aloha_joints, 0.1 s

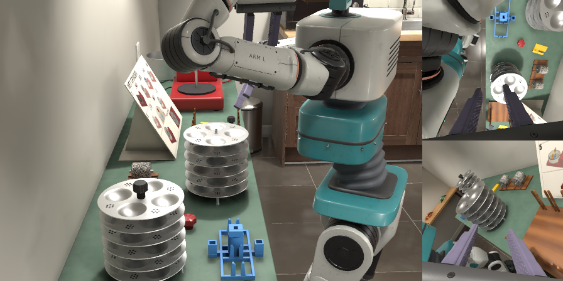R joints 58 71 -71 94 -35 69 -38, 416 -206 989, -6 89 -44, 60 -32 -73, 60. L joints 114 55 -42 132 -37 111 -134, 205 191 1232, 16 -20 -97, 80 61 0, 42. Torso joints 398. Base. Camera -219 1264 1495, 42 -82 -38, -89 -45 -2
[1.993, 0.956, -0.733, 2.306, -0.651, 1.935, -2.340, 0.33, 1.009, 1.245, -1.243, 1.643, -0.612, 1.204, -0.655, 0.47, 0.398, 0.000, 0.000, 0.000]

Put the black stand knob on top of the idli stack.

[1.993, 0.955, -0.734, 2.305, -0.651, 1.936, -2.341, 0.33, 1.149, 1.198, -1.266, 1.500, -0.795, 1.341, -0.725, 0.47, 0.398, 0.000, 0.000, 0.000]
